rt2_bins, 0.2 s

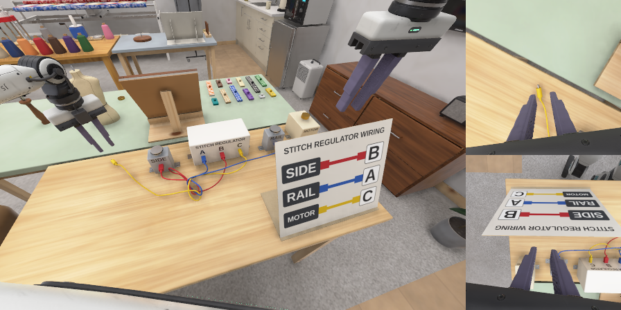R 526 -229 1138, 8 2 -100, -24 97 0, 28. L 522 512 928, 1 1 -100, 84 -55 0, 28. Base. Head 6 48. Camera 148 8 1348, 66 7 -74, 11 -99 0

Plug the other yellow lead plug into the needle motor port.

0 128 128 128 128 128 128 199 128 141 108 127 129 129 199 128 128 128 128 128
